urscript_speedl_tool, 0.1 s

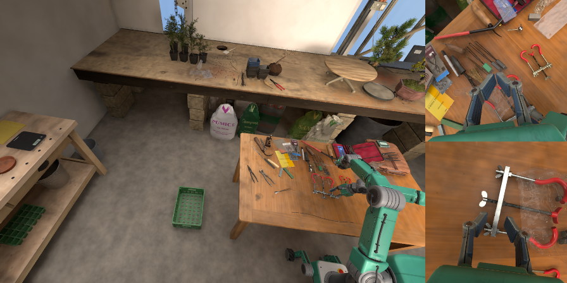R 950 1206 519, -35 93 14, 26 -5 96, 35. L 982 1063 683, 30 87 40, 80 0 -60, 3. Base. Camera 2086, 5 78 63, 100 -6 0

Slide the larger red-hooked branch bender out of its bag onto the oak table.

speedl(in_tool([-0.013, 0.000, 0.080, 0.00, 0.00, 0.00]), a=5) # right
rq_move(178) # right
speedl(in_tool([0.000, 0.000, 0.000, 0.00, 0.00, 0.00]), a=5) # left
rq_move(253) # left
set_base([0.000, 0.000, 0.00])
